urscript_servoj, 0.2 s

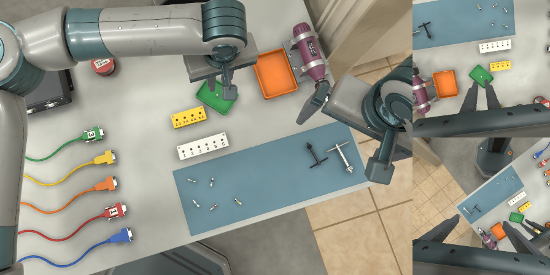R joints 100 21 -70 85 -82 115 -112, 622 -96 274, 0 0 -100, 0 100 0, 128. L joints 98 30 -93 89 97 -91 104, 661 150 102, 0 0 -100, -71 71 0, 20. Torso joints 649. Camera 412 44 900, 16 9 -98, 47 -88 0
servoj([1.7528, 0.3676, -1.2132, 1.4880, -1.4252, 2.0018, -1.9588]) # right
rq_move(0) # right
servoj([1.7072, 0.5155, -1.6268, 1.5503, 1.6862, -1.5839, 1.8190]) # left
rq_move(215) # left
set_torso([0.649])

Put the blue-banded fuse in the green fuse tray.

servoj([1.7105, 0.5143, -1.6245, 1.5483, 1.6899, -1.5901, 1.8183]) # left
